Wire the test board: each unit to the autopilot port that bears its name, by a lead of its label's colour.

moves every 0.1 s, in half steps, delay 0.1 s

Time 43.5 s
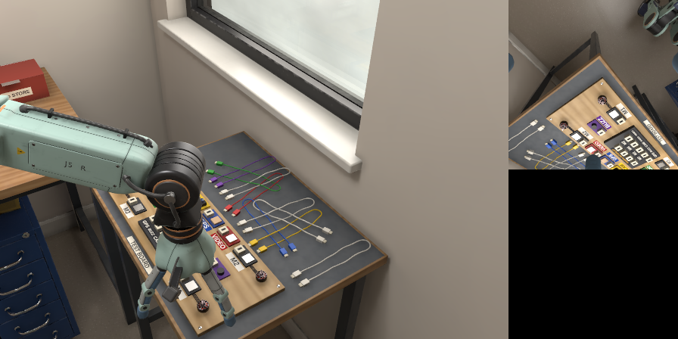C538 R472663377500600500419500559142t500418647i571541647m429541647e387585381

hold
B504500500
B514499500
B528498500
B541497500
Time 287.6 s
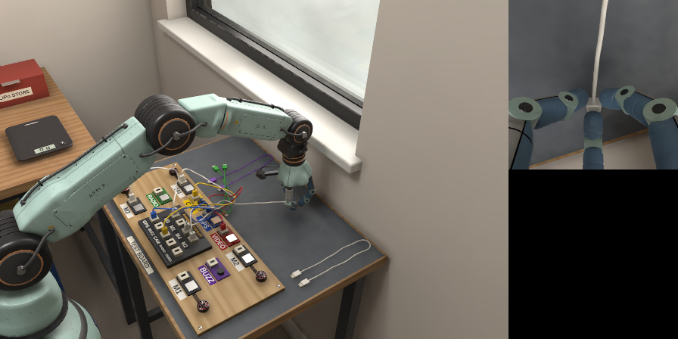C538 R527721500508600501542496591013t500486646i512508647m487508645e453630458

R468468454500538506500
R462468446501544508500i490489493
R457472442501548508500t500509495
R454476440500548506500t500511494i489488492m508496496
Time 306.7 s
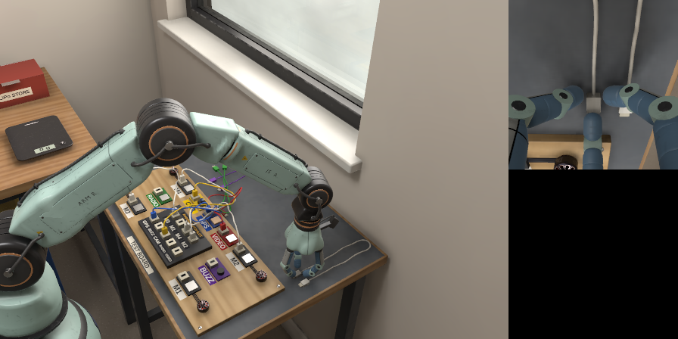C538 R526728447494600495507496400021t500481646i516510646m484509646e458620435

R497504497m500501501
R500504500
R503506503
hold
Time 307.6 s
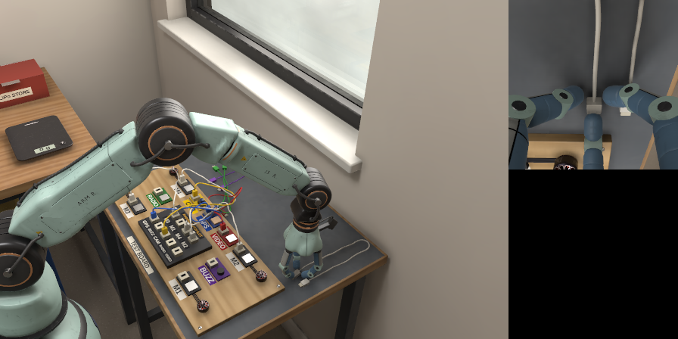C538 R526729446494600495507496400020t500483647i515509647m484510647e458620435

R499502498t500501499i498499499m502499499
R500492500t500505497i493496496m508495496
R500482500t500509495i488494493m512493493
R500474500t500511495i486492492m515491492
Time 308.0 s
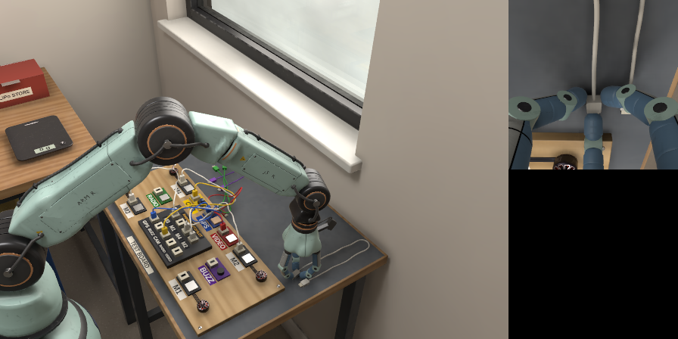C538 R525729446494600495507496400017t500485646i514508647m484509647e457619435

R500472500t500507497i491494495m509495495
R500476500i493493496m504498499
R500482500i493492496
hold
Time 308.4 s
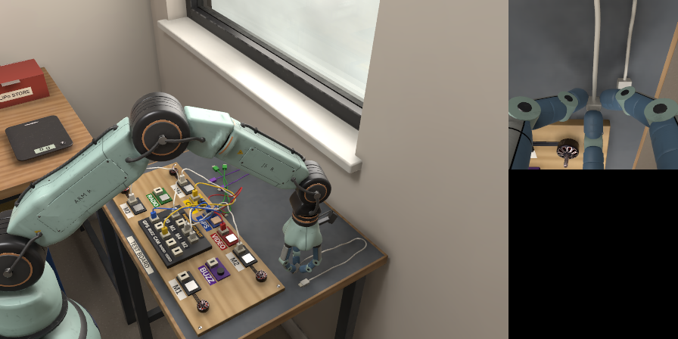C538 R525723446494600495507496400012t500486646i512509646m488507645e455616435

R500498500
Rt500507497i492491495
hold
R499500503t500508496i492490494m504497497
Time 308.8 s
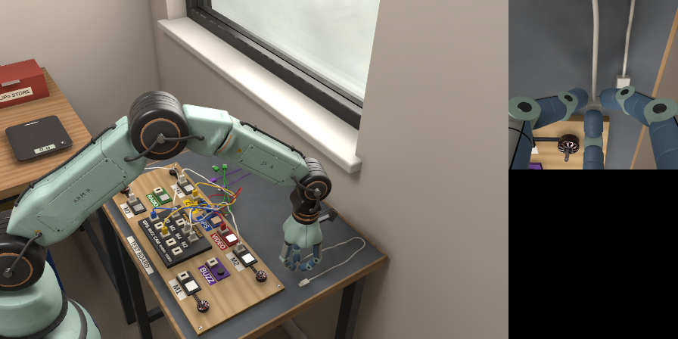C538 R525722446494600495507496400012t500486646i512508646m489507645e455616435

R493492511500498500500
R484480521500494500500t500509496i491490494
R471466537504478499500
R457454546505460496500m505497498
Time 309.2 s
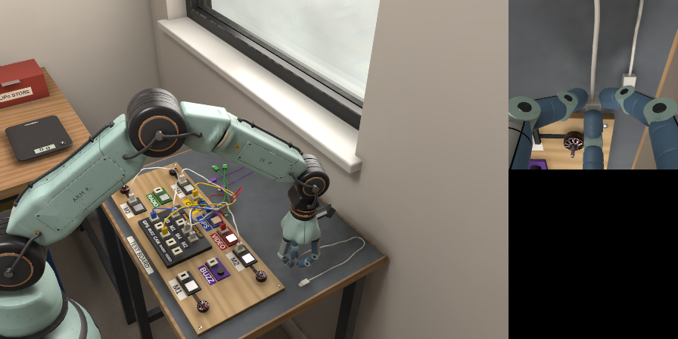C538 R523720448494600495510496401012t500486646i512508646m489507645e453614436

R446448548504450494500t500510495i491489493
R440448544507448495500i490489493m506497497
R432454534506448498500t500511494i489488492
R423458523504448499500m506496497
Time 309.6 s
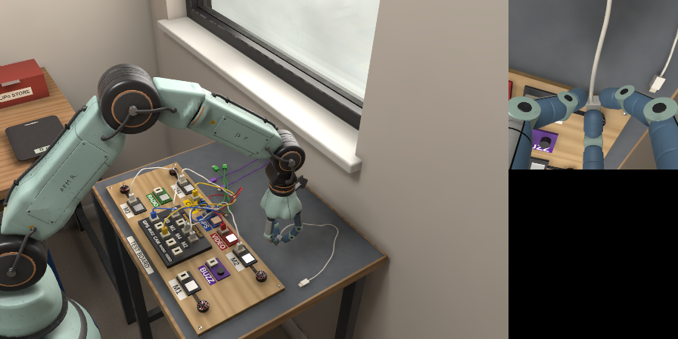C538 R512709458499600498543499410012t500486646i512507646m489507645e441602438

R416466508502448499500
R413476496501446502500
R412486482501446502500
R415494472501448502500
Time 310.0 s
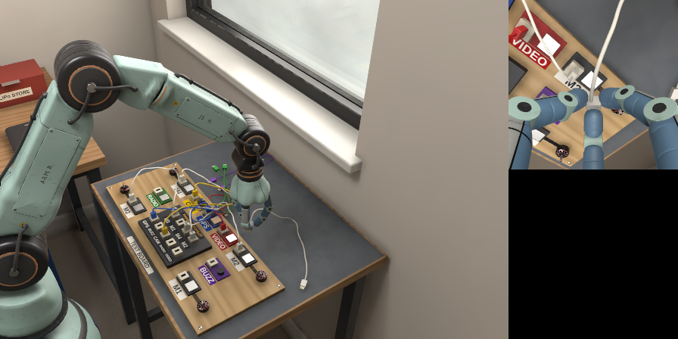C538 R494702461501600500575499434011t500486646i512507646m489507645e426591436

R418500463508448504500t501510495i490487492m505497497
R421508455517448504500
R427516448522448507500
R434522444522448509500m504497498
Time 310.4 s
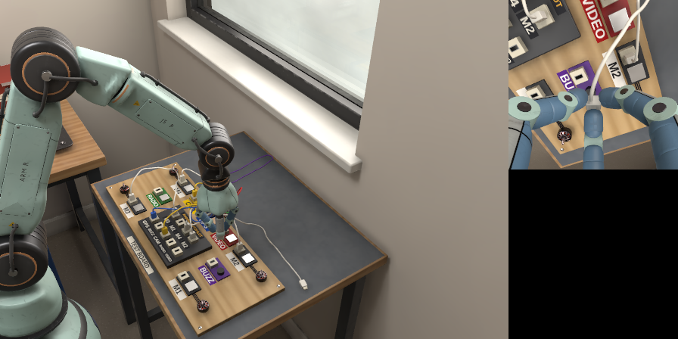C538 R476702453499600507595503469012t500486646i513507646m489506645e412584430

R447526445519456510500
R459528449514464510500
R473524461508478505500
R485518476
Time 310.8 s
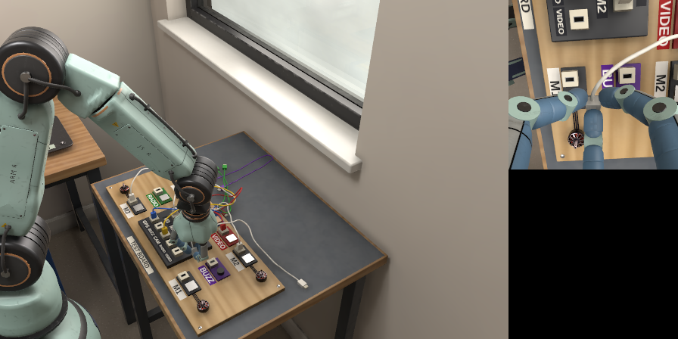C538 R463707441488597519599511503012t500486646i513507646m489506645e411582425

R493508488t501511495m503498498
hold
hold
hold
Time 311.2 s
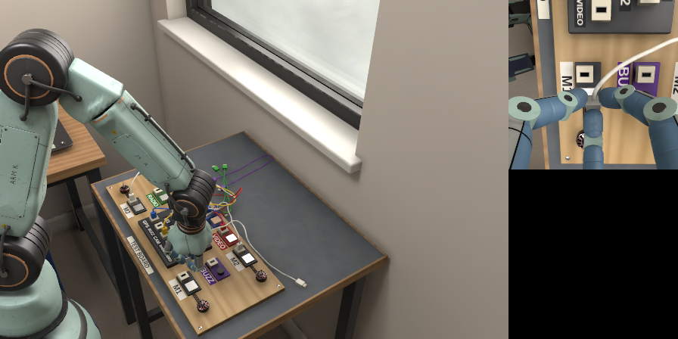C538 R461709437487597520599512506012t500486646i513507646m489506645e413583425

R494504507t501510495i490488493m501498499
R485508512501500502500
R480514516t501510495i491489493
R477522517503500503500t501510496m500499500
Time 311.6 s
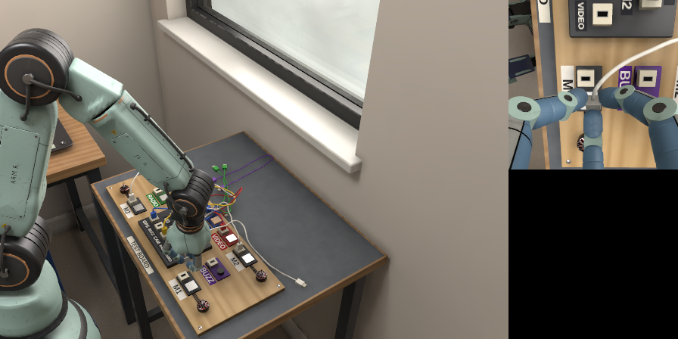C538 R459711439486597520599513506012t500486646i513507646m489506645e413583425

R478532515t501509496i491489494
R483536511503500501500t501509495
R489530506503500501500t501509495i492490494
R497522503503500501500
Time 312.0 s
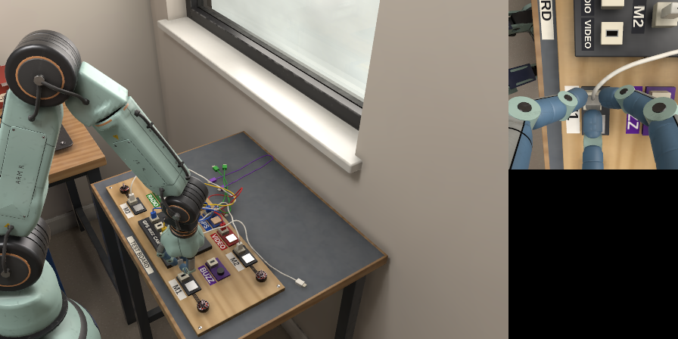C538 R455717442485596522599514507012t500486646i513507646m488506645e416584427

R500518500
R500514500
R500508500
hold
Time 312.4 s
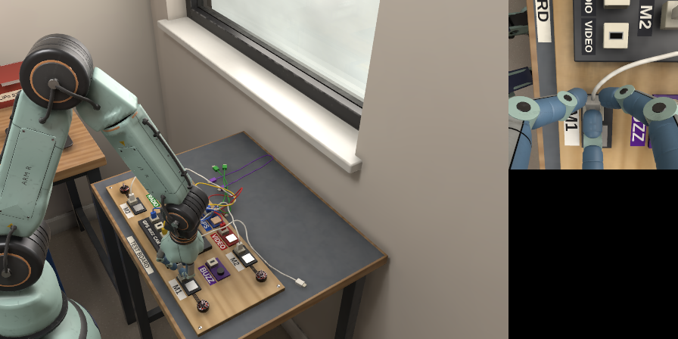C538 R454721442484596523599515507012t500485646i513507646m489506645e420586427

hold
R501502497t501509496i492492495m499501501
R504500494t501508497i493493496
R505502492t501507497i494493496m498501501
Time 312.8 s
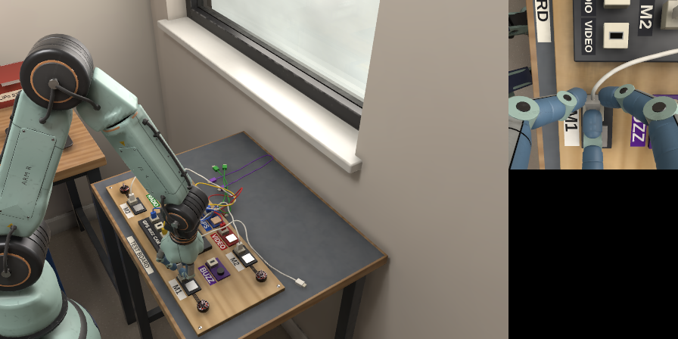C538 R454721442484596523599514507012t500485646i513506646m489506644e420586427

R505504492t501507497i494494496
R505502492499498496500t501506497i494496496m501500499
R504498494495496493500t500506498i494496497m504499498
R504496494494496489500
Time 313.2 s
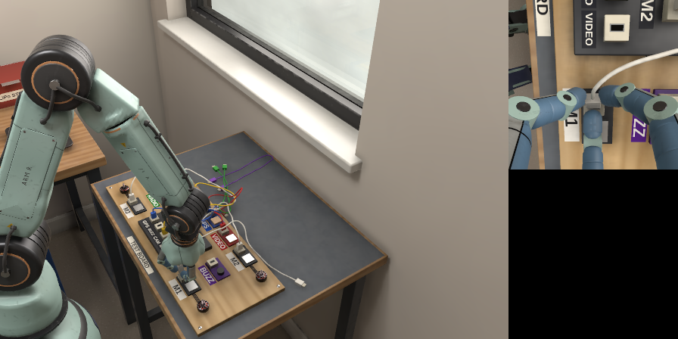C538 R455721441485596523599514507014t500485646i514506646m488507645e420586427

R504498494494496489500i494496498
R504498494494496489500
R502498495495494491500m499500500
R502498495495494491500t500505498
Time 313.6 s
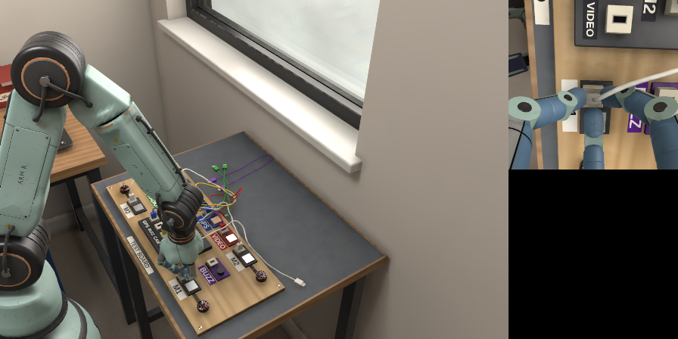C538 R456720440492598518599507510011t500485646i514507646m491506643e416584427

R502498495495496491500
R501498497495498493500i493496497m500499500
hold
R500500500500500500500t500503499i495497498m499501501
